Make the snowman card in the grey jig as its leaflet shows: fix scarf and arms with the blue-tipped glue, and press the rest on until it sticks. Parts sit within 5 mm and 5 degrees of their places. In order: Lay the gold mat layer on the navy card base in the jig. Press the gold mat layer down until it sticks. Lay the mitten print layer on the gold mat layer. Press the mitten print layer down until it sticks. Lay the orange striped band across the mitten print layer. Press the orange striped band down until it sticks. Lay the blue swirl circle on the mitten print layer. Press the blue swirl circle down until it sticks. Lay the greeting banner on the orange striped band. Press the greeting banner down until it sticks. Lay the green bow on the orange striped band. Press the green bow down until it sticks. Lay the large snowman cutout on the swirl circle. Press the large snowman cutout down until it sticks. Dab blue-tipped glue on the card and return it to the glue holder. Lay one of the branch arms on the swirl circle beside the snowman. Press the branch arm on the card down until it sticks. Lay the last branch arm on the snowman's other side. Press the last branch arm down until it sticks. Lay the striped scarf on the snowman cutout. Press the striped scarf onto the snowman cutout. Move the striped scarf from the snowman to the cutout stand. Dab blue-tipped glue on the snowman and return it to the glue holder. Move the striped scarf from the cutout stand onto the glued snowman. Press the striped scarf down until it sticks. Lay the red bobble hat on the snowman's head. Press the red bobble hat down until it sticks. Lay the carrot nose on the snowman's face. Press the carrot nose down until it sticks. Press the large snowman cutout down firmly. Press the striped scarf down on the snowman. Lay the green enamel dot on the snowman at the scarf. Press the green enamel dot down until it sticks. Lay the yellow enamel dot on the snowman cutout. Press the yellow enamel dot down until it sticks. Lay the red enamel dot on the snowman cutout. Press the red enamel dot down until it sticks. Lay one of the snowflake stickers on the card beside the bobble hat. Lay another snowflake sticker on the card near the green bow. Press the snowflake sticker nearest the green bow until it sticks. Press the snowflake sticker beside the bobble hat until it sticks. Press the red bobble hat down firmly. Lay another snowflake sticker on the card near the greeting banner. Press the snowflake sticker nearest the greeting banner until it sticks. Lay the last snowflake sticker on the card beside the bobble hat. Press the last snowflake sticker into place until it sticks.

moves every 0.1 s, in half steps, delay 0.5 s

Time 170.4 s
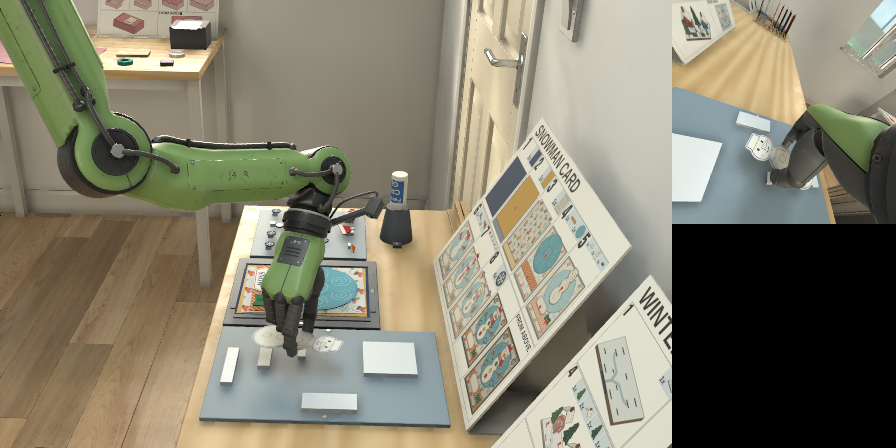C527 R493645461501600497463498407024t514519624i515571625m506545563r490543556e437580456

Rt501509499i501491498m500500499r500501499 B500500569
B500500571
R498498499500498500500t501508499i501492498m500501499 B500500566
B500500557
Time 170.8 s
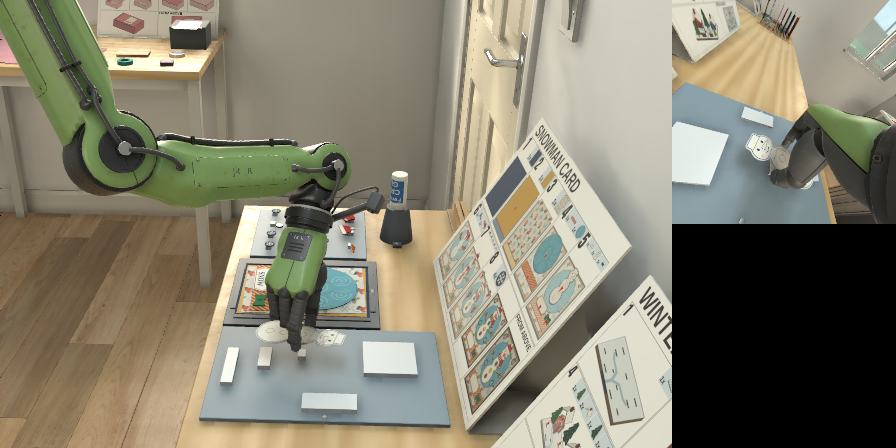C527 R494645466502600497468498405024t514519624i515572625m506545565r490543557e439580459

R499500497500500500500t501510498i501491498r500500499 B501500543
Rt501512498i502490498m500500499 B501500527
Rt501513498i502489498
R501500498i501489498
